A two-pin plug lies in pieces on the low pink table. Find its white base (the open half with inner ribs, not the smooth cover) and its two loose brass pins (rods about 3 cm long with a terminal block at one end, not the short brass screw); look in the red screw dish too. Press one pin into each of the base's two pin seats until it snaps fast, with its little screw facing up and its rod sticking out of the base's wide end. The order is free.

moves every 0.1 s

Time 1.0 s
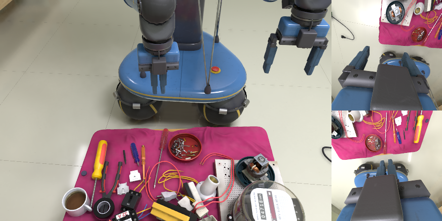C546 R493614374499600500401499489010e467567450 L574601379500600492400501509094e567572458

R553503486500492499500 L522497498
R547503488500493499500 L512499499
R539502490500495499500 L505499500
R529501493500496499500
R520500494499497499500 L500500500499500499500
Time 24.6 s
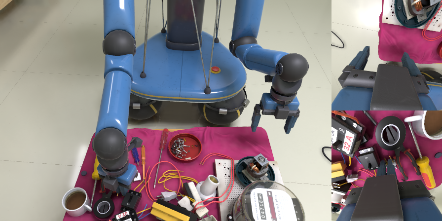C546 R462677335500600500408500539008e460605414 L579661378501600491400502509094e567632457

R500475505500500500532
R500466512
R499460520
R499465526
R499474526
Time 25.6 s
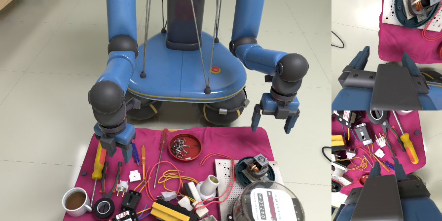C546 R462655350500600500408500539040e460617428 L579661378501600491400502509094e567632457

hold
hold
hold
hold
hold
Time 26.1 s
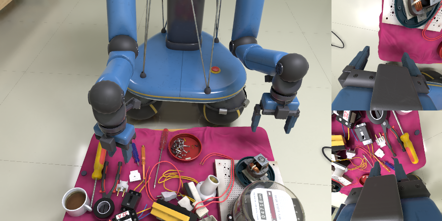C546 R462655350500600500408500539040e460617428 L579661378501600491400502509094e567632457

hold
hold
hold
hold
hold
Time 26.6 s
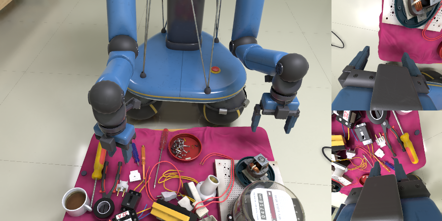C546 R462655350500600500408500539040e460617428 L579661378501600491400502509094e567632457

done
